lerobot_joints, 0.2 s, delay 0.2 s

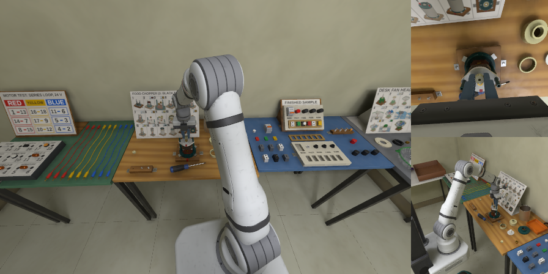R joints -12 31 99 0 50 22, 593 116 137, 0 0 -100, -18 -98 0, 16. Torso joints 477. Base. Camera 3 133 710, 69 -15 -71, -21 -98 0
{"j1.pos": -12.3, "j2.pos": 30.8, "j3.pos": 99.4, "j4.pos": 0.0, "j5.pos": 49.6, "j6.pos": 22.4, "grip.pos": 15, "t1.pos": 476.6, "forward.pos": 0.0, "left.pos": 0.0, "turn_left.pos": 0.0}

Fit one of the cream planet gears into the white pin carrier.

{"j1.pos": -12.3, "j2.pos": 31.3, "j3.pos": 99.8, "j4.pos": 0.0, "j5.pos": 48.8, "j6.pos": 22.5, "grip.pos": 0, "t1.pos": 476.6, "forward.pos": 0.0, "left.pos": 0.0, "turn_left.pos": 0.0}
